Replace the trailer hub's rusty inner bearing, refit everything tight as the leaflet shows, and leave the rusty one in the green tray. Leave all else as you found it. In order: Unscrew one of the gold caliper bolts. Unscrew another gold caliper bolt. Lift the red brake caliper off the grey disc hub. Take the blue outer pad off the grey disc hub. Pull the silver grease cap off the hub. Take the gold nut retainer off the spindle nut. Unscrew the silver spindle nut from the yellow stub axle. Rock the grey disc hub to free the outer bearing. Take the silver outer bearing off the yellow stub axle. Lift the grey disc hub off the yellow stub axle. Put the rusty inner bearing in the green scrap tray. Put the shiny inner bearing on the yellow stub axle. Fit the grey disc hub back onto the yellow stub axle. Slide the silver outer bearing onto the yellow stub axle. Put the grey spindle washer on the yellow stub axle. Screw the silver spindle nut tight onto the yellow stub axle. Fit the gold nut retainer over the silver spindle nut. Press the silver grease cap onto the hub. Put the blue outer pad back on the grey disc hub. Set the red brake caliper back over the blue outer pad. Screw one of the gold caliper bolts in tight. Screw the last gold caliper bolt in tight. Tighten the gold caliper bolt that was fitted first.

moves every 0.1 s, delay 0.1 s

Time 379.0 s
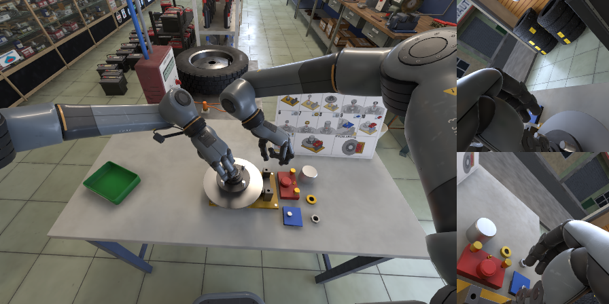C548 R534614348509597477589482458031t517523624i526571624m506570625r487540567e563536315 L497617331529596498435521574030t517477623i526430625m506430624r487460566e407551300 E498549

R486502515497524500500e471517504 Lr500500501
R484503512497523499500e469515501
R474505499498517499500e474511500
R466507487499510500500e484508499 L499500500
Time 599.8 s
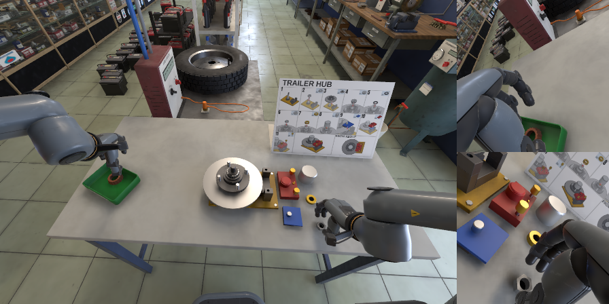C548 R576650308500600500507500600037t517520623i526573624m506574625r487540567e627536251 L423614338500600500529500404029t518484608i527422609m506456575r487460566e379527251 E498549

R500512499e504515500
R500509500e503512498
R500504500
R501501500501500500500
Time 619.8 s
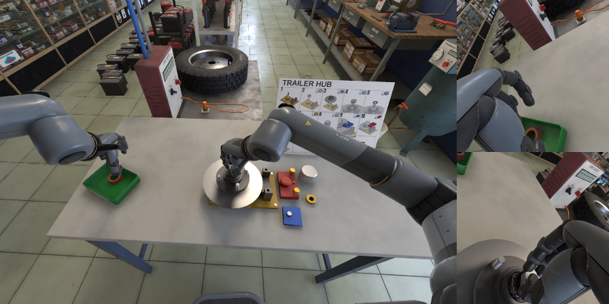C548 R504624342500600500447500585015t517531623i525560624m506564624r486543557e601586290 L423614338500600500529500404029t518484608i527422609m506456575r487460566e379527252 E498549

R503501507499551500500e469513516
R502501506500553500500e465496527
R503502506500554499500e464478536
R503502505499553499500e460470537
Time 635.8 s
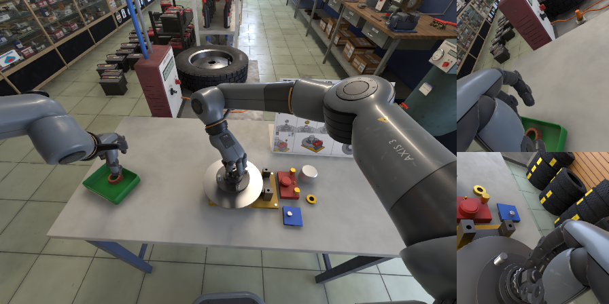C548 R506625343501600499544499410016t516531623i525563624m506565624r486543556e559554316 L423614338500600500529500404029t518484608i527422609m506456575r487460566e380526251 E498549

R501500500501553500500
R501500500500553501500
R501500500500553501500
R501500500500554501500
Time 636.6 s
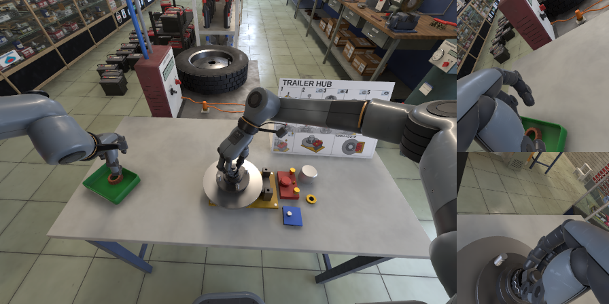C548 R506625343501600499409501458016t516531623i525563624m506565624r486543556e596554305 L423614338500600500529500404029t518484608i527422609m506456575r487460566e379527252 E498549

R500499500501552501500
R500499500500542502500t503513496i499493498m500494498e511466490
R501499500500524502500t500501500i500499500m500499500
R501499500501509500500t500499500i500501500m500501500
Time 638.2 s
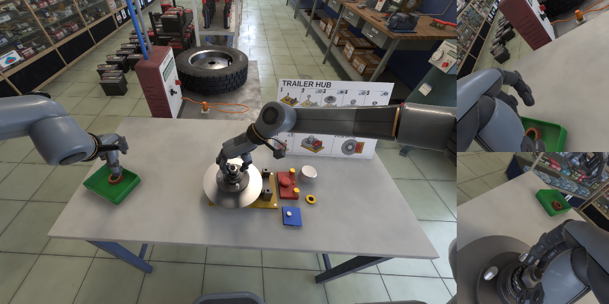C548 R506626343500600500402500478033t517522623i526572625m506572624r487540566e596555304 L423614338500600500529500404029t518484608i527422609m506456575r487460566e379527252 E498549

R498500501501447500500
R499499501500447500500
R500499501500447499500
R500500501501447499500e449493517
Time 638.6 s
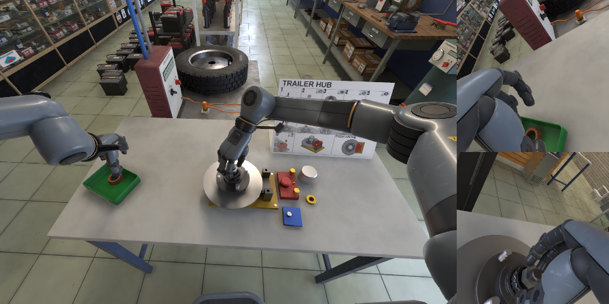C548 R506626343499600499448499414033t517522623i526572625m506572624r487540567e578559313 L423614338500600500529500404029t518484608i527422609m506456575r487460566e380526252 E498549

R499500502501447499500
R499500502501447499500
R499500501502447499500
R499499501502447499500
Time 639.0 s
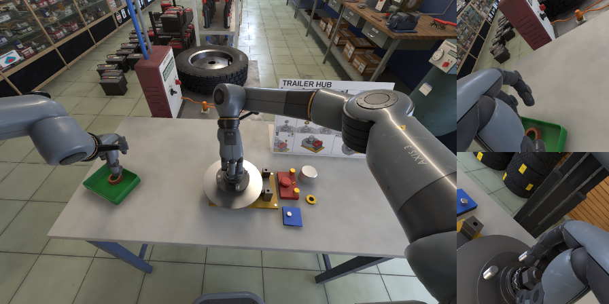C548 R506626344499600499525499403033t517522623i526572625m506572624r487540567e560555316 L423614338500600500529500404029t518484608i527422609m506456575r487460566e380526252 E498549

R500499500502446499500
R500500500502447499500
R500500501502447499500
R500499501501447500500
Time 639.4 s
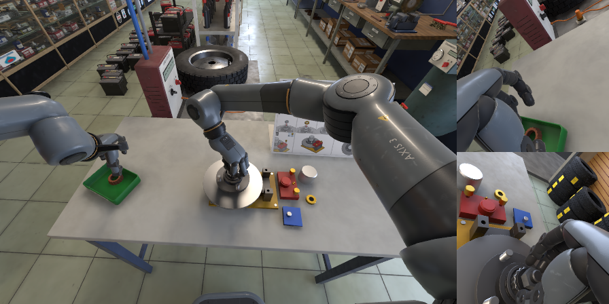C548 R505625344499600500587500451033t517522623i526572625m506572624r487540567e553547317 L423614338500600500529500404029t518484608i527422609m506456575r487460566e380526252 E498549

R500499500501447500500
R500500499501447500500e509471496
R501500499501447500500
R500499498501447500500e522479495
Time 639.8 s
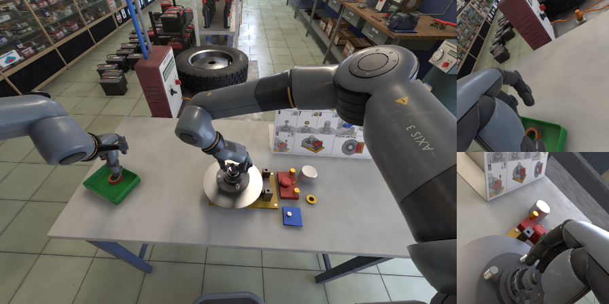C548 R505625344500600500596500530033t517522623i526572625m506572624r487540567e557535315 L423614338500600500529500404029t518484608i527422609m506456575r487460566e380527252 E498549

R500499498500448501500
R500499499500448501500
R501500499501448501500
R501500498501448501500
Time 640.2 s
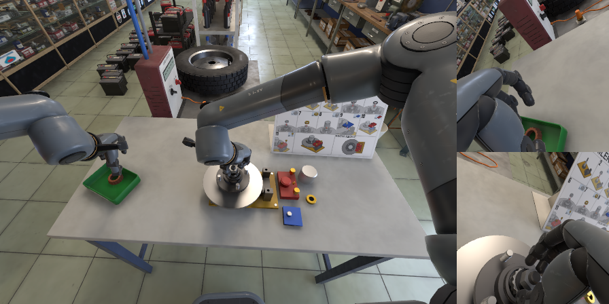C548 R505625344500600500545500589033t517522623i526572625m506572624r487540567e570528312 L423614338500600500529500404029t518484608i527422609m506456575r487460566e379527252 E498549

R501499498500448501500
R501499499500457501500t500503500i500495500m500496500
R501500500500476501500
R500500501500492501500t500503500i500495500m500495500
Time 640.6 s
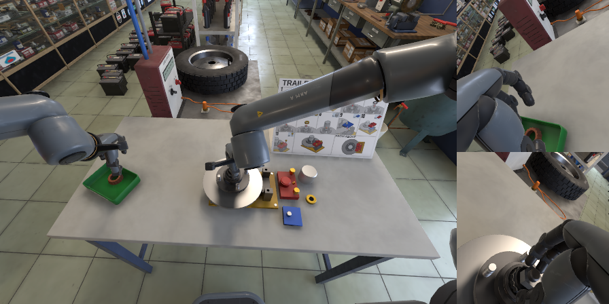C548 R506625344501600500478500598029t517524623i526569625m506570624r487540567e583525306 L423614338500600500529500404029t518484608i527422609m506456575r487460566e379527252 E498549

Rt500503500i500501500m500495500
Ri500501500m500495500
Rt500503501m500495500
Rt500503501m500501500
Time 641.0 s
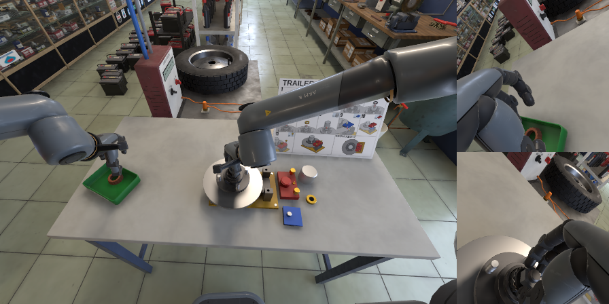C548 R506625344500600500475500597024t517527623i526569625m506565625r487540567e584525306 L423614338500600500529500404029t518484608i527422609m506456575r487460566e380526252 E498549

R501500499500501500500t500504500
R500500500500518500500t500503499i500498500m500497499
R499500501499539499500t501511496i499493498m500491497r500500498e472505513
R499501502499550499500t502521493i499489497m500487495r500500497
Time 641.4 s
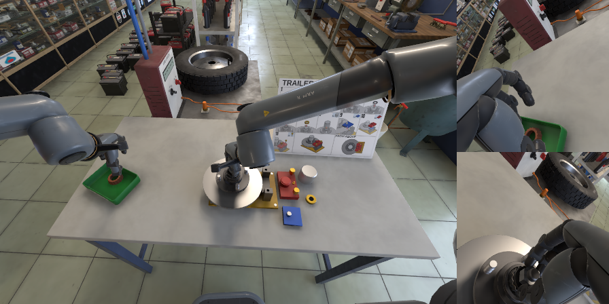C548 R506625344500600500494500600021t517529623i525568625m506565625r487540567e578526309 L423614338500600500529500404029t518484608i527422609m506456575r487460566e379526252 E498549

R498500502500553499500t503525491i499489497m500487495r500500497
R497500502500554499500i499492498r500500497
R498500503500554499500t507525491m500488495r500500497
R499500504499553499500r500500497
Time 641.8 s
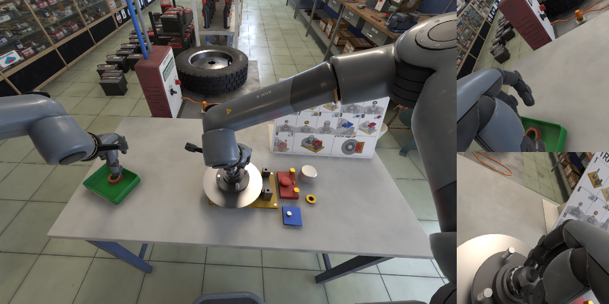C548 R506625344500600500567500574016t513531623i525564624m506563625r487540563e563533315 L423614338500600500529500404029t518484608i527422609m506456575r487460566e379527252 E498549

R499500505499553499500m500487494r500500497
R499500505500554500500
R500500506501554500500t509525491r500501497
R501500506500554500500e490517501
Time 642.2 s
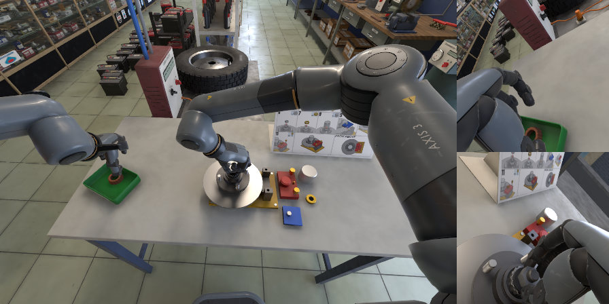C548 R505625343500600500600500504016t513531623i525564624m506563625r487541559e555544317 L423614339500600500529500404029t518484608i527422609m506456575r487460566e380527252 E498549

R502500506500554500500e491511501
R502500506500554499500i499492498r500501499
R503500506501554500500
R504500505501554500500
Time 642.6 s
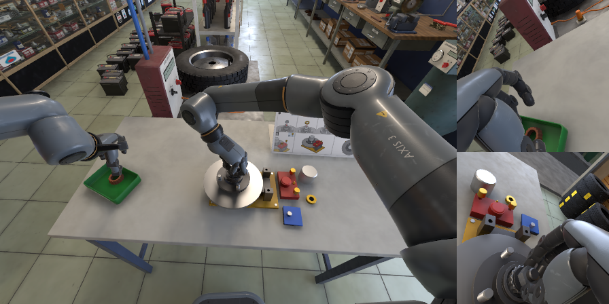C548 R505625343501600499572499431016t515532623i525565624m506564625r487542557e555551317 L423614339500600500529500404029t518484608i527422609m506456575r487460566e380527252 E498549

R505500504500554500500
R506501503500554500500t509523491i499490497m500485493r500501500 L502500501
R506501502501554500500
R507500501501554500500
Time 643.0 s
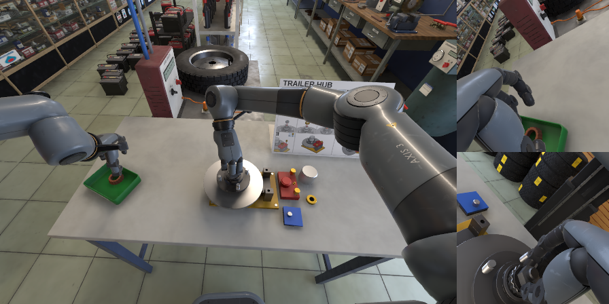C548 R505625343500600500501500400016t516532623i525565624m506564625r486543557e568556316 L423614338501600500529500404029t518484608i527422609m506456575r487460566e380526252 E498549

R507500500500554500500
R507500499500554500500
R506500498500554500500
R506500497500554500500
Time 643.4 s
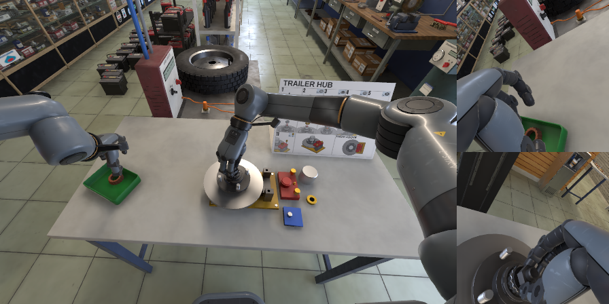C548 R506626343500600500428500430016t517532623i525565624m506564625r486543557e589557308 L423614338501600500529500404029t518484608i527422609m506456575r487460566e380526252 E498549

R505500496500553500500 L501498498
R504500495499552500500
R502500494499551501500t506521493i499490497m500487494
R501499494499537501500t503509498i500495499m500494498e508470492
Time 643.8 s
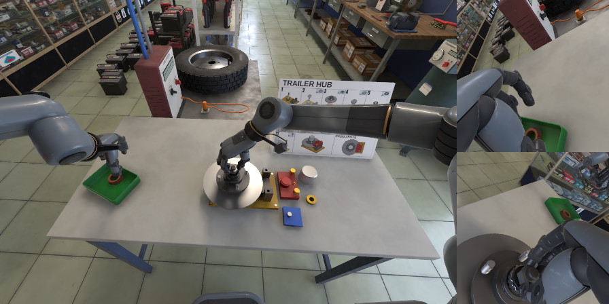C548 R506626344500600500400500503016t517532623i525566624m506564625r486543557e601548300 L423614338500600500529500404029t518484608i527422609m506456575r487460566e380526251 E498549

R501499494500518501500t500499500i500501500m500501500e501479497
hold
R499499496t500498500i500501500m500501500
R500500498499500499500t501498500i500502500m500501500
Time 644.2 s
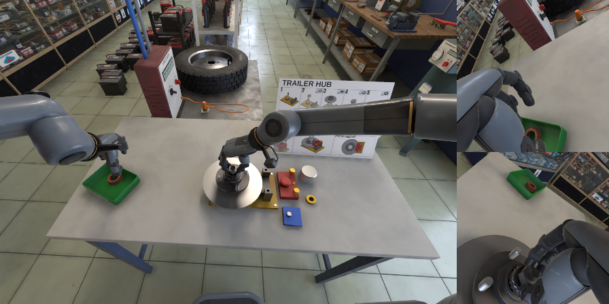C548 R506626343499600501404499528021t517530623i525567625m506566626r486543557e602543300 L423614338500600500529500404029t518484608i527422609m506456575r487460566e380526252 E498549

R500500499t501497500i500504500m500503499 L500500500
R500500500500500500500t500493500i500505500m500506499r500498504
R500500500i500503500m500506499r500497506
R501500500i500501500m500503499r500498507
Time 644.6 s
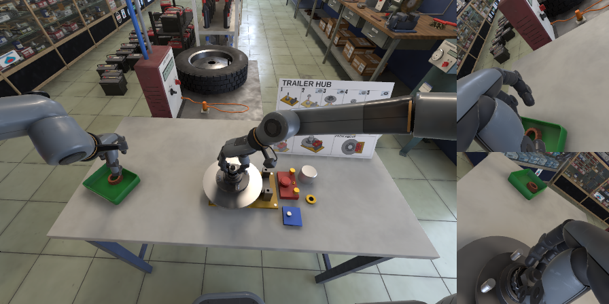C548 R506626343500600500404500528031t517524623i526572625m506571625r487542559e601543300 L423614338500600500529500404029t518484608i527422609m506456575r487460566e379527252 E498549

R501500500500485500500m500499500r500499505e502521500
R501500501500464499500m500499500r500500504
R502501502500452499500
R500500503500448500500
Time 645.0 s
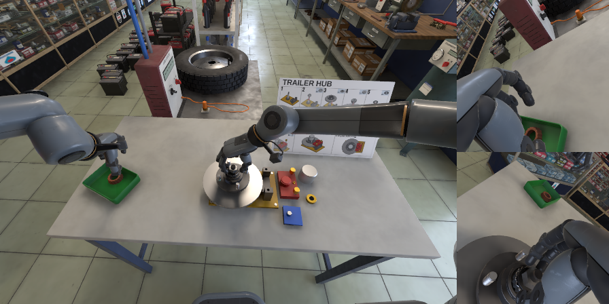C548 R506625343501600500400501493034t517522623i526572625m506572624r487540566e599553303 L423613338500600500529500404029t518484608i527422609m506456575r487460566e379527252 E498549

R499501502500448500500
R499500502500447500500
R499499501500446500500
R499500501501447500500
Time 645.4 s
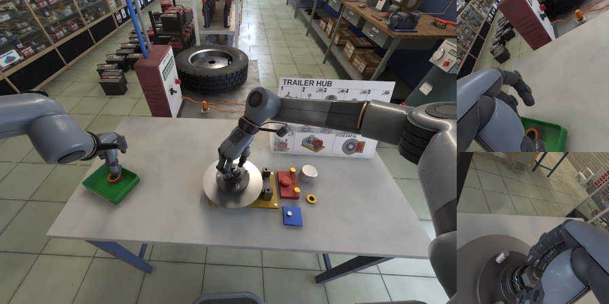C548 R506625343499600500436499423034t517522623i526572625m506572624r487540566e582558312 L423613338500600500529500404029t518484608i527422609m506456575r487460566e379527251 E498549

R499500502501447499500e449492515
R499500502501447499500
R499500501501447499500
R499500500501446499500
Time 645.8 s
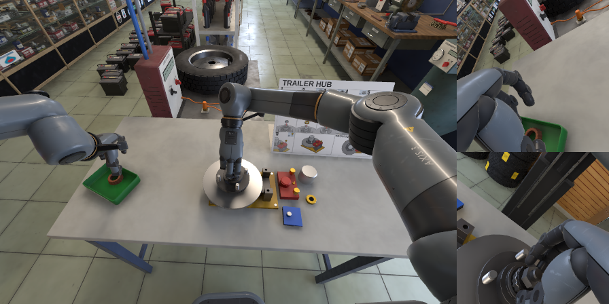C548 R506626344498600499510499401034t517522623i526572625m506572624r487540566e563556316 L423614338500600500529500404029t518484608i527422609m506456575r487460566e380527252 E498549

R499499501502446499500
R500499501502447499500
R500499501502447499500
R500500500502446500500
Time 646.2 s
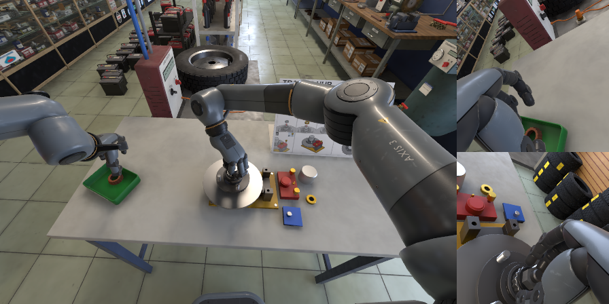C548 R506625344499600499579500439034t517522623i526572625m506572624r487540566e554549317 L423614338500600500529500404029t518484608i527422609m506456575r487460566e380527252 E498549

R500500500501447500500e499473498
R500499500501447500500
R500499499501447500500
R500500498501447500500
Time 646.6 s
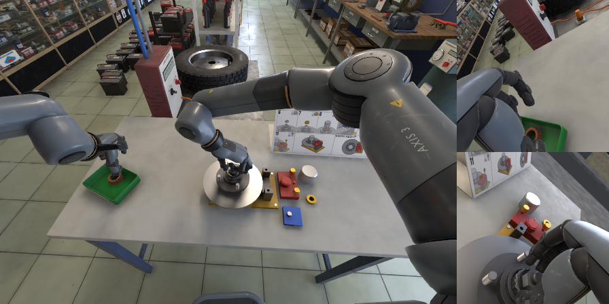C548 R505625344500600500599500515034t517522623i526572625m506572624r487540566e556537316 L423614338500600500529500404029t518484608i527422609m506456575r487460566e380527252 E498549

R500500499501447501500e524481495
R500499499500448501500
R501499498500448501500 L501500500
R501500498501447501500
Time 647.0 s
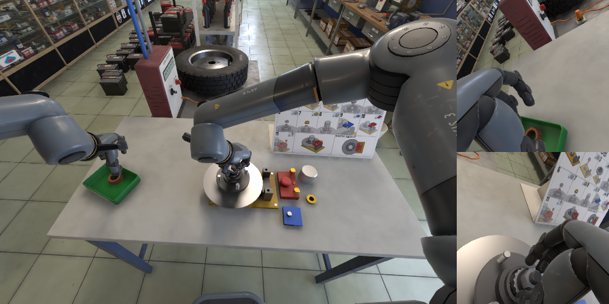C548 R505626344500600500557500582034t517522623i526572625m506572624r487540566e568529313 L423614338500600500529500404029t518484608i527422609m506456575r487460566e379527252 E498549

R501499498501448501500
R501499499501448501500
R501500499500449501500
R502500499500452501500e525491485
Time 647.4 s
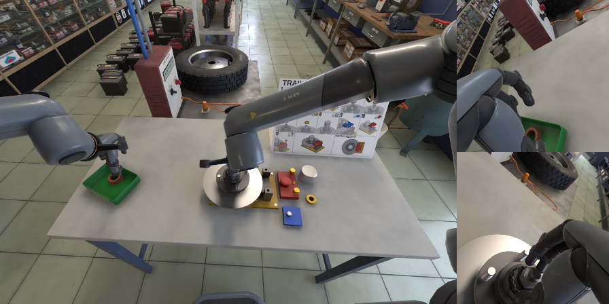C548 R506626344501600500481500598034t517522623i526572625m506572624r487540566e584525306 L423614338500600500529500404029t518484608i527422609m506456575r487460566e379527252 E498549

R501500501500461502500t500504500i500496500m500496500
R500499502500478502500i500495500m500500501
R500499503500492501500t500504500i500495500m500501500
Rt500503500i500495500
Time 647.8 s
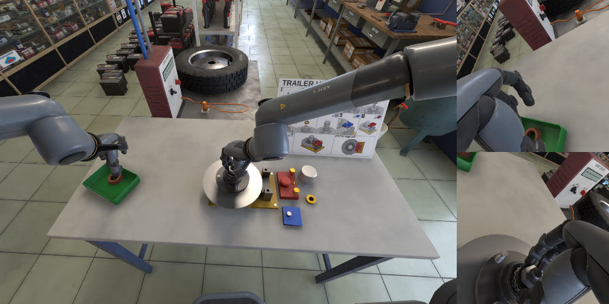C548 R506626344500600500437500578028t517525623i525569625m506571625r487540566e587522303 L423614338500600500529500404029t518484608i527422609m506456575r487460566e379527252 E498549

Rt500503500i500501500
Rt500503500i500501500
Rt500503500
Rt500503500
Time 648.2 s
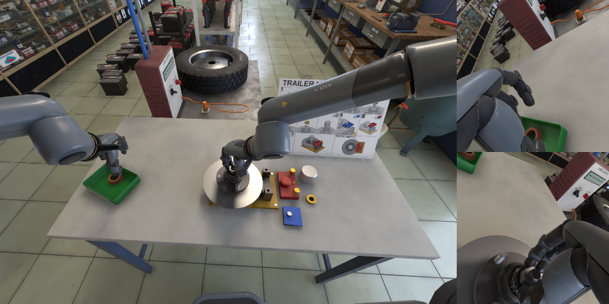C548 R506626344500600500437500578025t517528623i525568625m506572624r487540566e587522303 L423614338500600500529500404029t518484608i527422609m506456575r487460566e379527252 E498549

R500501499499511500500t500503500e505510502
R500501499499532499500t500505499i500496499m500497499
R500500501500547499500t501510497i499493498m500494498r500500497
R499500502501551499500
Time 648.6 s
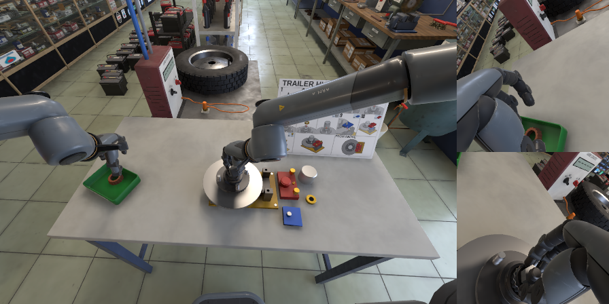C548 R506626344500600499464501593022t517531623i525568625m506570624r487540566e585527306 L423614338500600500529500404029t518484608i527422609m506456575r487460566e379527252 E498549

R498500502500552499500t502511497i499493499m500496499r500500497
R499501503500552499500t503513496m500497500r500500497
R499501503500552498500t504514496r500500497
R500501503499552498500t504516495i500494498m500497499e461516512
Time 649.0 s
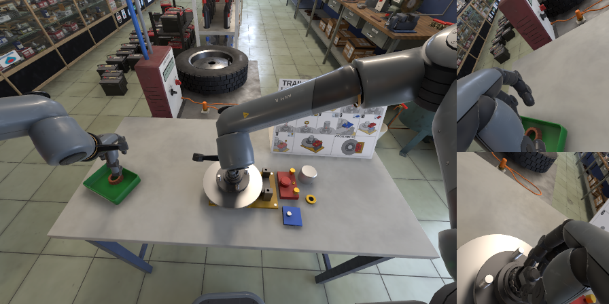C548 R506626344499600500540500592018t515530623i525565624m506566623r487540562e571533314 L423614338500600500529500404029t518484608i527422609m506456575r487460566e380527252 E498549

R500501503499551499500t505518495r500501498e464512508
R500501504499552499500t505519494i499494498m500497499
R501501504499552499500
R502501504500552499500t506521493i499493499m500495499r500501499
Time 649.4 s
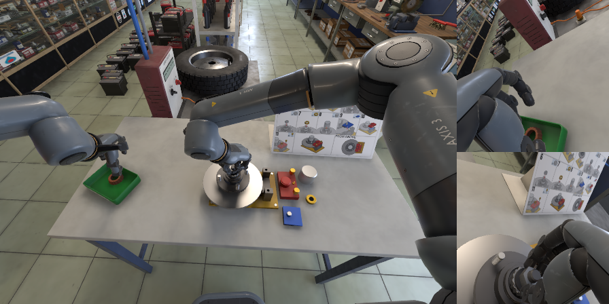C548 R506626344500600500593500537018t514530623i525564624m506566623r487541560e558540317 L423614338500600500529500404029t518484608i527422609m506456575r487460566e380527252 E498549

R502501504500552499500e486521502
R502501504499552500500t507523492i499492498m500494498r500501499e490517501
R503501503499552500500e495510500
R503501503500552500500t508524491i499491497m500492496r500500499
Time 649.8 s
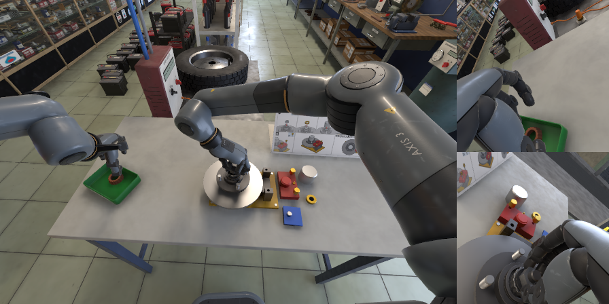C548 R505625344500600500592500461018t514531623i525564624m506566624r487543559e553547317 L423614338500600500529500404029t518484608i527422609m506456575r487460566e380527252 E498549

R503501503500552500500
R503501502500552501500t508525491i499490497m500491496r500500498
R504501502500552500500
R504501501500552500500
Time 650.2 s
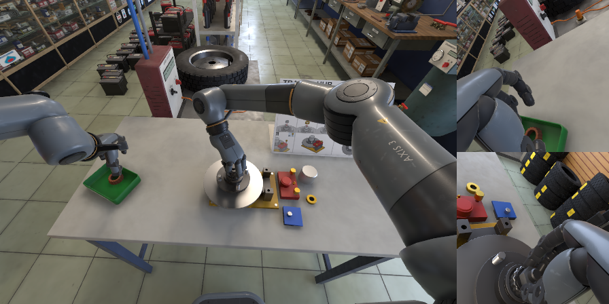C548 R506625344501600500539500408018t515532623i525565624m506567624r486543557e560554317 L423614338500600500529500404029t518484608i527422609m506456575r487460566e380527252 E498549

R504501500500553500500
R504501500500553501500
R504501500501552501500
R503501499501552500500
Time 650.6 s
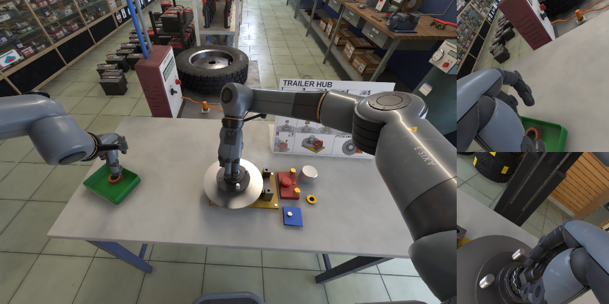C548 R506625343500600500463500407017t515532623i525565624m506567624r486543556e578557313 L423614338501600500529500404029t518484608i527422609m506456575r487460566e380527252 E498549

R503501498500553500500
R503501498500553501500
R502500498500541501500t504512497i499494499m500495498
R502500498500522501500t500499500i500499500m500499500
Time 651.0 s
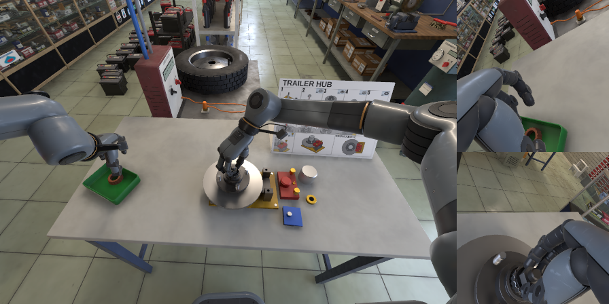C548 R506626343500600500409500459018t515532623i525566624m506568624r486543556e595555305 L423614338500600500529500404029t518484608i527422609m506456575r487460566e380527252 E498549

R501500498500508500500i500501500m500501500
Rt500498500m500501500
Rt501498500i500502500m500502500
Rt501498500i500502500m500503500
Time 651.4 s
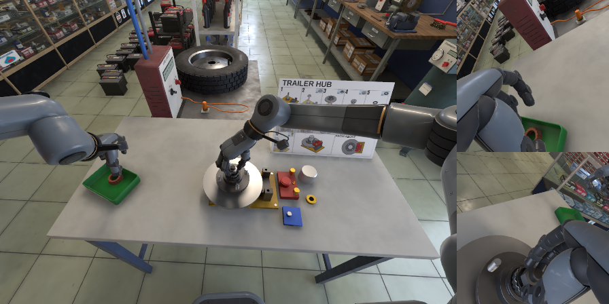C548 R506626343500600500404500471022t514530623i525567625m506569624r486543556e597555304 L423614338500600500529500404029t518484608i527422609m506456575r487460566e380527252 E498549

Rt501492500i501505500m500505500r500499504
Rt501493500r500498506
Rt501495500i500502500m500501500r500498507
R500500501500496500500m500498500r500499505
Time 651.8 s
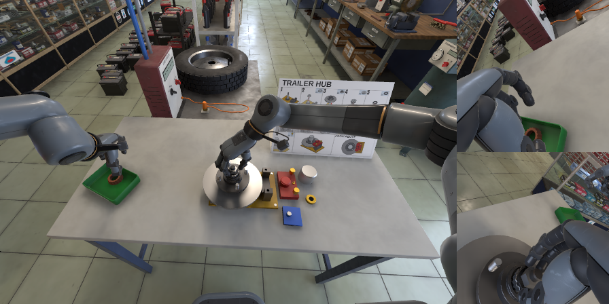C548 R506626343500600500404500470034t516523623i526572625m506574624r487541561e597555304 L423614338500600500529500404029t518484608i527422609m506456575r487460566e379527252 E498549

R500500501500478500500r500500504
R500499501501459500500
R499499502501451500500t501500500r500500502
R498500502500449500500
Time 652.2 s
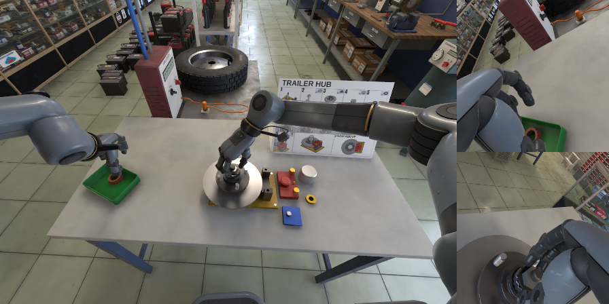C548 R506625343500600501424500435033t516522623i526572625m506572624r487540566e586557310 L423614338500600500529500404029t518484608i527422609m506456575r487460566e379527252 E498549

R498500501500449500500
R499499501500450499500
R499499500500450499500
R499500500500454499500t500502500i500496500m500498500
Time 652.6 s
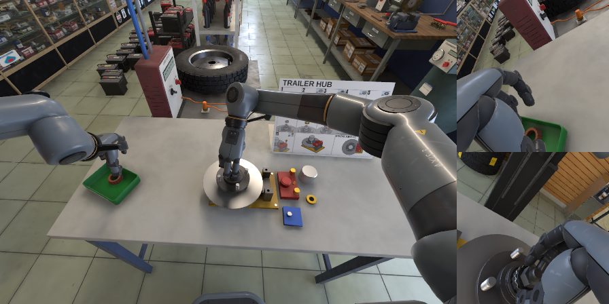C548 R506625344499600500490500400033t517522623i526572625m506572624r487540567e567557316 L423614338500600500529500404029t518484608i527422609m506456575r487460566e380526252 E498549

R500500500501470499500t500504500i500495500m500496500
R500499500501487500500i500495500
R501500500500496500500t500503501i499495500m500496501
Rt500503500i500497500m500496500
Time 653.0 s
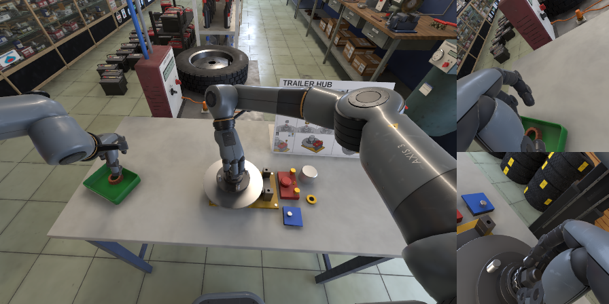C548 R506625344499600500527500404026t517525623i525567625m506568624r487540567e561556316 L423614338500600500529500404029t518484608i527422609m506456575r487460566e380527252 E498549

Rt500504500i500501500m500501500
Rt500505500i500502500
Ri500501500
R500500500t500504500
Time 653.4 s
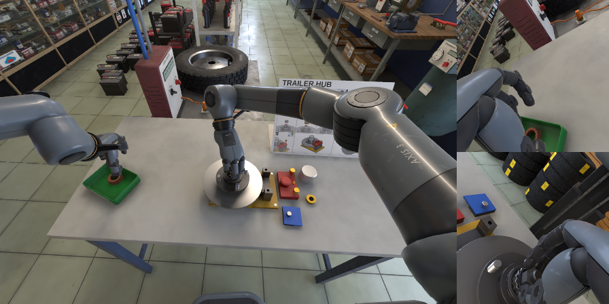C548 R506625344500600500527500404021t517530624i525567625m506569625r487540567e561556316 L423614338500600500529500404029t518484608i527422609m506456575r487460566e380527252 E498549

Rt500505500
Rt500503500
Rt502522491i499488496m500489496r500500498
Rt506541477i498477491m500479490r500500497
Rt509551464i498472487m500471485r500500497
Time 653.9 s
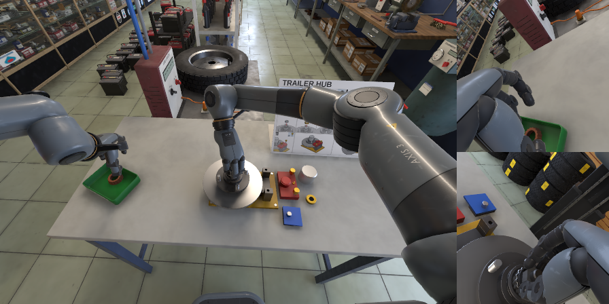C548 R506625344500600500527500404016t517534623i525564624m506569625r487540566e561556316 L423614338500600500529500404029t518484608i527422609m506456575r487460566e379527252 E498549

Rt509549465r500500497
R500500499500509500500t509549465i498472487r500500497
R499500498501522500500m500470484r500500497
R499500498501521500500t511549466r500500497
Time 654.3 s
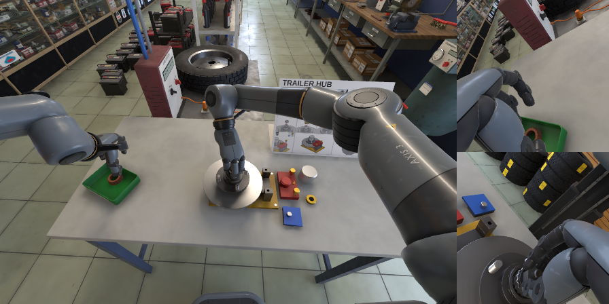C548 R506625344501600499518498402015t514535623i525563624m506570625r487540562e564557316 L423614338500600500529500404029t518484608i527422609m506456575r487460566e380527251 E498549

R497500498501510501500
Rt516550465i498475488r500501497
R496500499502501500500
hold
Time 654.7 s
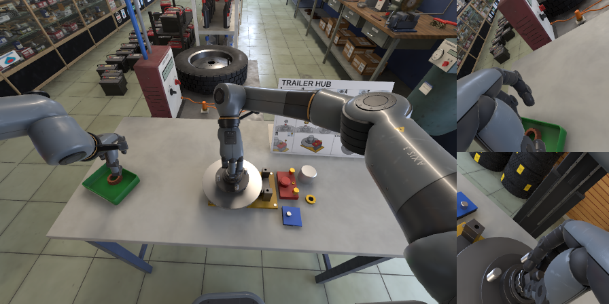C548 R507625344501600498504498400015t511535622i525562624m506570625r487541558e565557316 L423614338500600500529500404029t518484608i527422609m506456575r487460566e379527252 E498549

Rt516549467i498476489m500470485r500501499
Rt508527489i499488496m500485494
Rt499500500i500501500m500499500r500500501
Rt500499500m500501500r500499501
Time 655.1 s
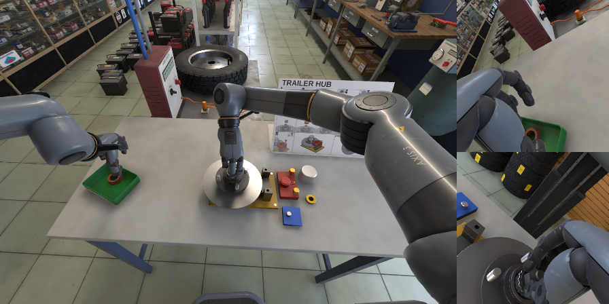C548 R506625344501600498504498400015t511534623i525562624m506570625r487542557e565557316 L423614338500600500529500404029t518484608i527422609m506456575r487460566e379527252 E498549

Rt500499500i500502500m500502500
R497500499t500499499i500502500m500503500
Rt500498499i500503500m500504500
Rt502487500i501510500m500508500r500499503
